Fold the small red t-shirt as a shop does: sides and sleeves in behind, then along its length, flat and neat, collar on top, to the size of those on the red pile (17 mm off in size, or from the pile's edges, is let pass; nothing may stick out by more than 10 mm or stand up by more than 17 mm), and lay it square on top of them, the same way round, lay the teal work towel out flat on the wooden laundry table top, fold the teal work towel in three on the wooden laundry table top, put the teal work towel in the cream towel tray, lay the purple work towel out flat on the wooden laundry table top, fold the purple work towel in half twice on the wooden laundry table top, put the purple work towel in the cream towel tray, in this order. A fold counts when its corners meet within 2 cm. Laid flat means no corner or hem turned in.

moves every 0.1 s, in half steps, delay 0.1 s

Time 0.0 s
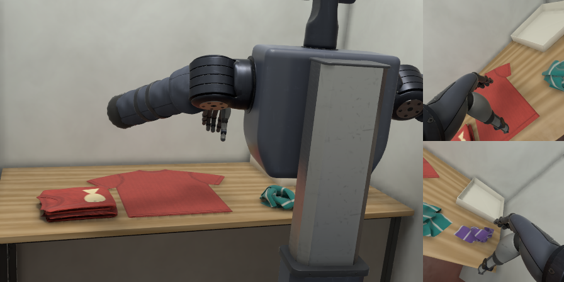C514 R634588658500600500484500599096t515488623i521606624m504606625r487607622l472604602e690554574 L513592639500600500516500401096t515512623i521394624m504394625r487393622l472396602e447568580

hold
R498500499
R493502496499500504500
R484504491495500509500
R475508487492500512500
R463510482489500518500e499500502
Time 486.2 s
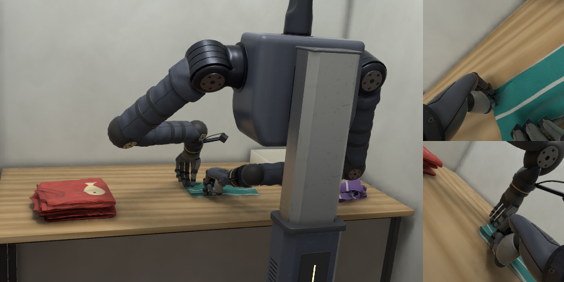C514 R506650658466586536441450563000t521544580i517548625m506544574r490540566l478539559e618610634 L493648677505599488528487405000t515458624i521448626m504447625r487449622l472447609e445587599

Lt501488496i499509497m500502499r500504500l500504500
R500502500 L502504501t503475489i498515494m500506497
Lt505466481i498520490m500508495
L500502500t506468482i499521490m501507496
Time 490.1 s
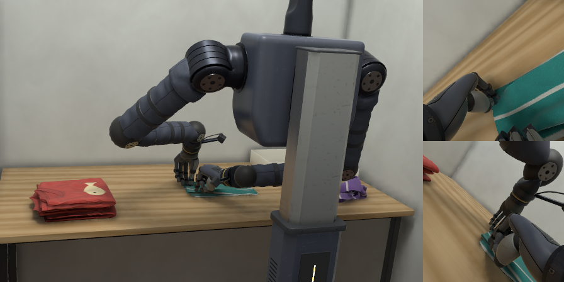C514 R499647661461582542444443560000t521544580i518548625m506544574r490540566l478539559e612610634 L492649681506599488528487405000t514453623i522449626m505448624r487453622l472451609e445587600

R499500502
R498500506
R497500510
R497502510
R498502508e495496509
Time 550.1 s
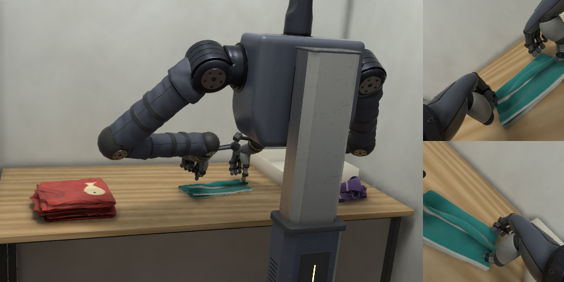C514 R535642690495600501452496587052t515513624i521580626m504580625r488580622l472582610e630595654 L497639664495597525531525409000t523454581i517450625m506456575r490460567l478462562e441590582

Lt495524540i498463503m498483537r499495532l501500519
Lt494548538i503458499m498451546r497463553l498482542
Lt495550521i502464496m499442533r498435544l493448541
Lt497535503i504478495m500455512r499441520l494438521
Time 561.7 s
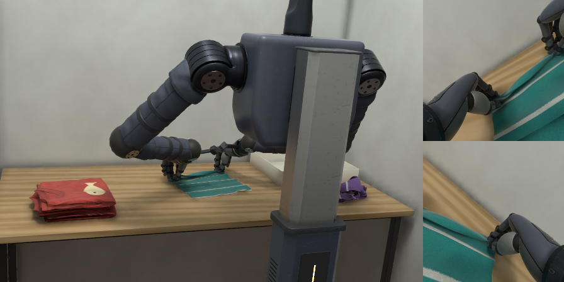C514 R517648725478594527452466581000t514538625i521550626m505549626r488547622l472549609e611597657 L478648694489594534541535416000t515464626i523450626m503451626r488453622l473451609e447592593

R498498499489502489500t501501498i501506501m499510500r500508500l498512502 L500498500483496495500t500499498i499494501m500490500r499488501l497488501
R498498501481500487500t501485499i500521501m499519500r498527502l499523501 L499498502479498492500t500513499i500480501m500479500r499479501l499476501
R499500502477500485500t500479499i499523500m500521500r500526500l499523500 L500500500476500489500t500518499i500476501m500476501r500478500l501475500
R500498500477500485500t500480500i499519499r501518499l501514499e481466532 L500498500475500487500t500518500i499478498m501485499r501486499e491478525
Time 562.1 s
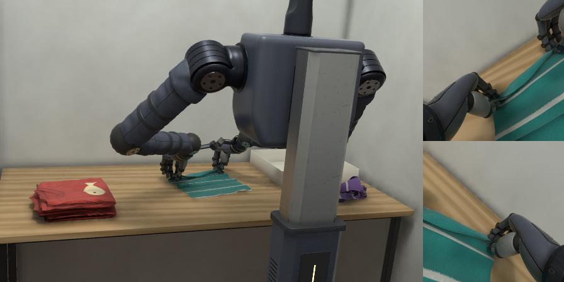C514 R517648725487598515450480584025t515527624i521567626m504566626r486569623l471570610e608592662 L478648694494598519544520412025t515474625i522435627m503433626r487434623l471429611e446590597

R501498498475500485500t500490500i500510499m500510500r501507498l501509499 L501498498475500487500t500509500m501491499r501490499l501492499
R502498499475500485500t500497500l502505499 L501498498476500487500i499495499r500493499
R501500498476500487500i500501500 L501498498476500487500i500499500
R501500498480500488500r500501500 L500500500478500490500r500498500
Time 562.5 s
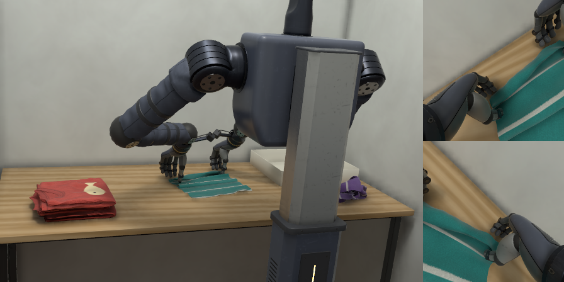C514 R518648724497600497449501586044t515517624i521576625m504576626r487576621l472578609e603586667 L479648693504600501545499411044t515483625i521423625m504424625r487423621l472421610e446586602

R501498498482500489500 L502500501482500491500
R501498498484500491500 L502500499485500494500
R502498499488500492500 L501498496487500494500
R501500496491500494500 L501500496489500495500
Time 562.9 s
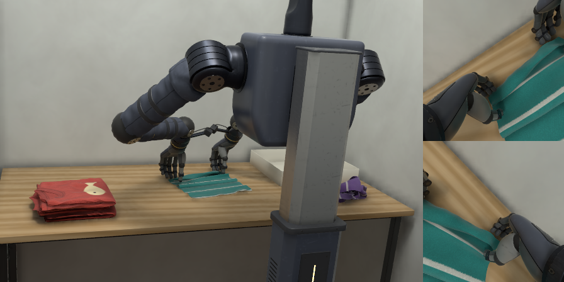C514 R519648723504599485450515585044t515517624i521576626m504576626r487577621l473579609e598583669 L479648692509599489544486411044t515483625i521424625m504424625r487423622l472421610e446584605

R503500497495500496500 L501500496493500496500
R504500495496500499500 L504500495497500497500
R505502495 L504500495
R504502495499500498500 L504500495498500499500
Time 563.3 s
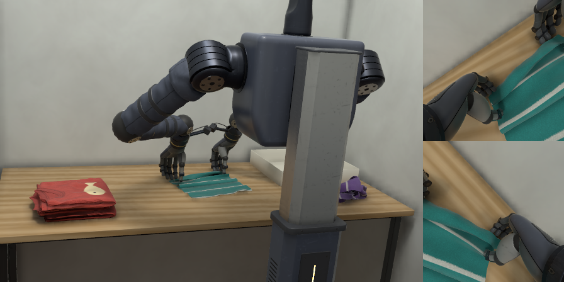C514 R519648722506598482450518585044t515517624i521576626m504576626r487577621l473579609e597583669 L480648691512598485544482412044t515483625i521424625m504424625r487423622l472421610e446584606

R502500494 L502500494
R501498498500500500500
hold
hold
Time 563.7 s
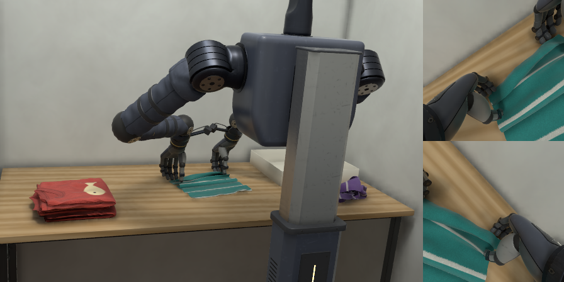C514 R520648721507598482450519585044t515517624i521576626m504576626r487577621l473579609e598583669 L480648690512598485544481412044t515483625i521424625m504424625r487423622l472421610e446584605

hold
R500492500496500499500 L500492500496500499500
R500482500495500496500 L500484500495500496500
R501474496495500496500 L502480501497500497500
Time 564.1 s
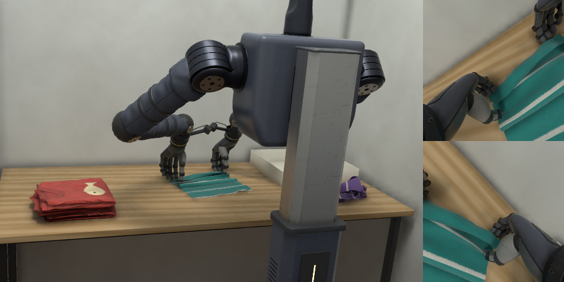C514 R520646721508598480450521584044t515517624i521576626m504576626r487577621l473579609e597582670 L480646690513598483544479413044t515483625i521424625m504424625r487423622l472421610e446584606

R503474490 L502482499498500499500
R509482484 L507488498
R512492478 L509496496
R509506482 L507506496e499498502
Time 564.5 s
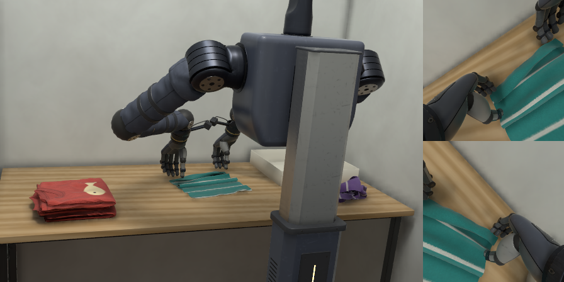C514 R521642718508597479451522584044t515517624i521576626m504576626r487577621l473579609e599581670 L481644690513597482544478413044t515483625i521424625m504424625r487423622l472421610e446583606

R505518489 L505514497
R502522494 L501516498
R501522498 L500516500
R501516498 L500512500
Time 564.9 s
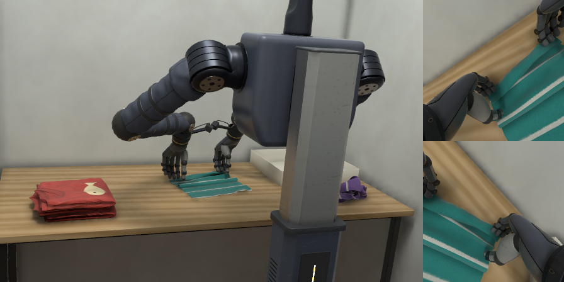C514 R522646716508597479451523584044t515517624i521576626m504576626r487577621l473579609e601583669 L482647689513597482544478413044t515483625i521424625m504424625r487423622l472421610e446583606

R501510498
R500504500 L501502498
hold
R500502500m500501500 L500502500
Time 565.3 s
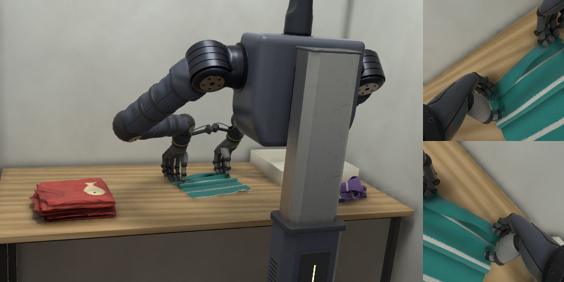C514 R522648716508597479451522584044t515517624i521576626m504576625r487577621l473579609e601584669 L482648689513597482544478413044t515483625i521424625m504424625r487423622l472421610e446584606

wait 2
Rm501501500
Lm499499500
R499502502i500501500 L499502504
R498502506502500501500 L496502507
R495502511 L493502511
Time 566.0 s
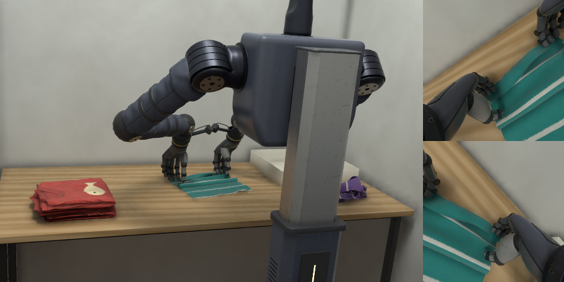C514 R522648716508597479451522584044t515517624i521576625m505576625r487577621l473579609e601584669 L482648690513598482544478413044t515483625i521424625m504424625r487423622l472421610e447584607

R492504512 L490502514502500501500
R491504516502500501500m499502500 L487502517m500499501
R491504518 L486504521502500501500
R490504520501500502500 L484504522503500503500m500498501
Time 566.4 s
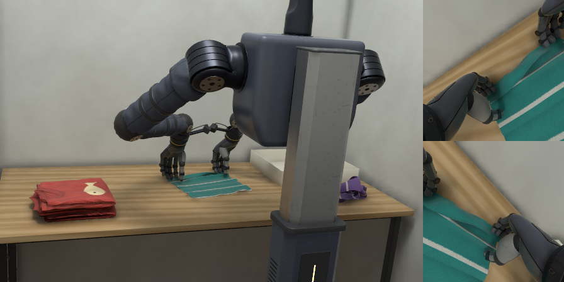C514 R520648719508598481450521584043t515517624i521575625m504575625r487577621l473579609e598583669 L480648693513598483544479412043t515483625i521424625m504425625r487423622l472421610e447583608

R490504522503500503500 L483504524i500498501
R488504522m500503501 L481504526502500501500
R487504524502500501500i500502500 L481504526504500501500m500496501
R487504524502500501500 L481504526i500498500
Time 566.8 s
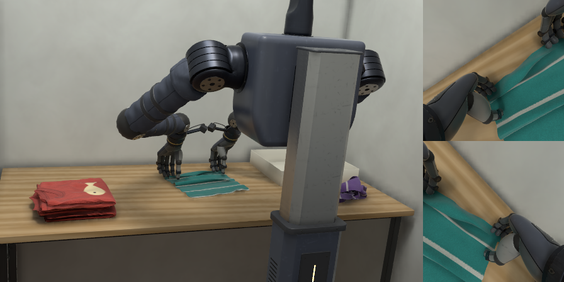C514 R517648724506598483450518585043t515517624i521575625m504576625r487577621l473579609e593582669 L476648699511598486544482412043t515483625i521424626m504424625r487423622l472421610e449583611

R487504524504500501500m500503502 L481504524501500502500
R489504524i500502500 L483504524501498502500
R490504522501500502500 L483504524504498501500
R492504521501500502500 L484504522504500501500
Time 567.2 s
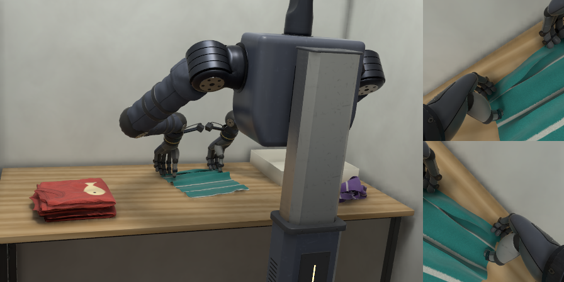C514 R515648729505599485450516585044t515517624i521577625m504576625r487577621l473579609e589580669 L473648703510599487544484412044t515483625i521423626m504424625r487423622l472421610e450582613

R493506517m500504501 L485504517
R494506515502502501500 L488504515
R494504513m500505501 L491504512
R497504510 L494504509502500501500
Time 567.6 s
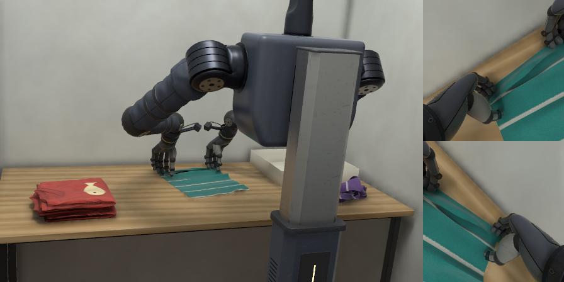C514 R513648732504599486450514585044t515517624i521577625m504575625r487577621l473579609e585579669 L470648707510599489544486411044t515483625i521423626m504424625r487423622l472421610e451582615

R500504506500500500500 L495504505
Li500500499m500497501
Rm499504501
Ri500499500
hold
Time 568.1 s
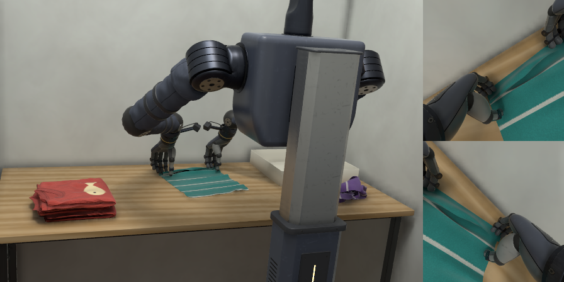C514 R513648733504599486450514585045t515517624i521577625m504577625r487577621l473579609e584578669 L469649708509599490544487411044t515483625i521423625m504424625r487423622l472421610e452582615

R502502501 L500500500503500503500i500500501
R502496501 L501496498514500508500m499497501e488502484
R502486501 L501494498524498513500
R502478499 L499494496527498514500i500501500m500501500
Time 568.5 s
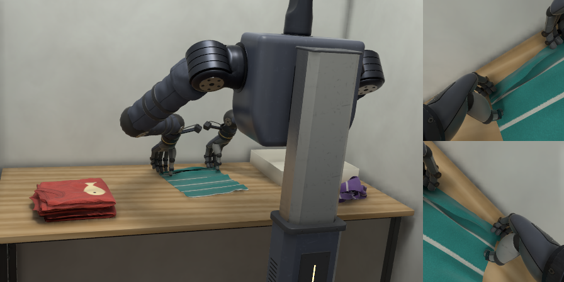C514 R513648733504599486450514585046t515517624i521577625m504579626r487577621l473579609e584578669 L469648708505600497545495411046t515483625i521423626m504421626r487423622l472421610e450582614

R501478496502500501500m500498500e518494511 L501494498529500514500m500502499
R499488496504500501500m500497499 L496498499529500514500
R500496494505500504500 L497500503527502514500
R500498492507498506500 L496500507524500513500m500501500
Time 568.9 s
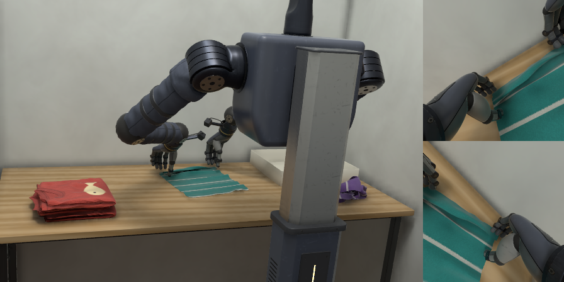C514 R513644732503599489450511586045t515517624i521577625m504577625r487577621l473579609e589578671 L468647709494598521544521413044t515483625i521424626m504423625r487423622l472421610e449587605

R500498492507498506500 L493500511520500510500
R502496492507500506500 L492500514517500507500
R501496490509500506500 L488498520511500505500
R501498490509500505500 L488498522507500504500
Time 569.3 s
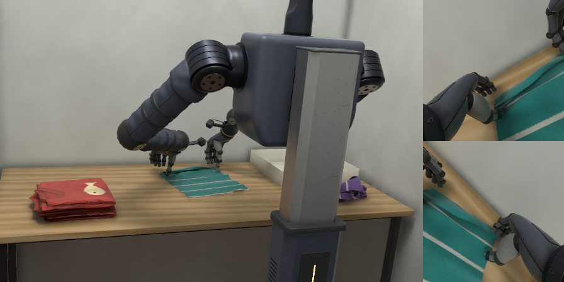C514 R513643730498600495449504586045t515517624i521577625m503577625r487577621l473579609e594581670 L466647713488594532542534416044t515483625i521424626m504424625r487423622l472421610e451589604

R500498492507500504500 L485498523
R502496494505500504500 L485500523e503490519
R500498494503498503500 L487498524
R499500498 L490500522
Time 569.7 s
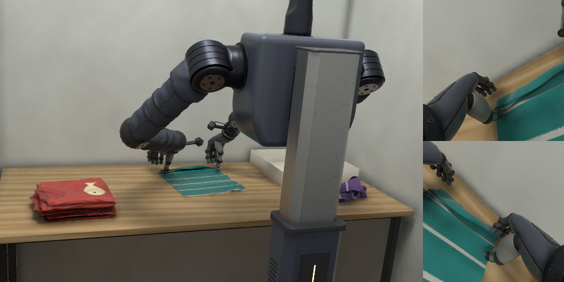C514 R513643729496600499448498586045t515517624i521577625m503577625r487577621l473579609e597582669 L463647718487593534542536417044t515483625i521424626m504424625r487423622l472421610e452588608

L491500516
L494498509
L497494503498500499500
L498490499493500496500
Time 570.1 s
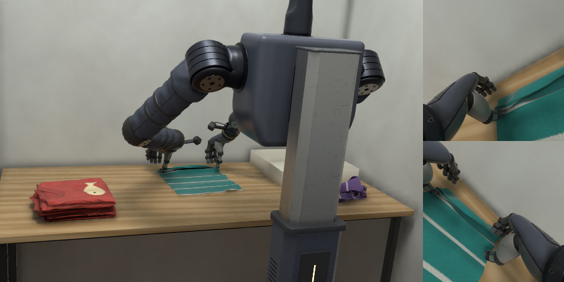C514 R513643729496600499448498585045t515517624i521577625m503577625r487577621l473579609e597582669 L462646720487594533542535416044t515483625i521424626m504424625r487423622l472421610e453587610

L502484494488500492500
L507478489482500491500
L507480489483500493500
hold
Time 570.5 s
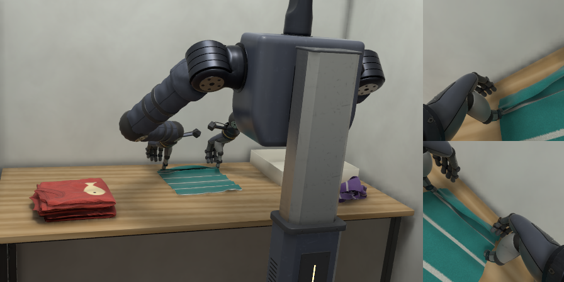C514 R513643729496600499448498585045t515517624i521577625m503577625r487577621l473579609e597582669 L463642718492597523543524413044t515483625i521424626m504424625r487423622l472421610e450583611

L501498498
hold
hold
L502500501499502498500t500496500i500502500m500501500r500504500l501503500
L502502501495502496500t501485497i500508499m500504499
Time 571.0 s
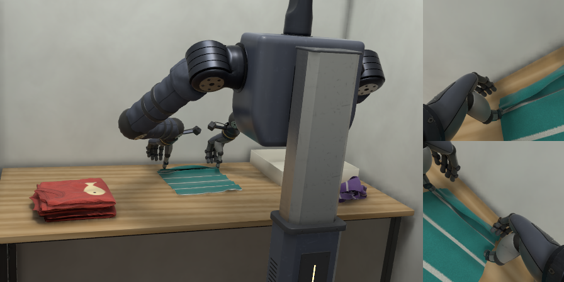C514 R513643729496600499448498585045t515517624i521577625m503577625r487577621l473579609e597582669 L463642718494597522543522413043t515482625i521424626m504424625r487424622l472422610e450583611

L502504501491504495500t500494499i500503499m500502499
L506504502487506494500t501484496i500509498m500506499
L506504502487506494500t499506502i500498501m500500501
L506504502487506494500t499508502i500497501m500500501
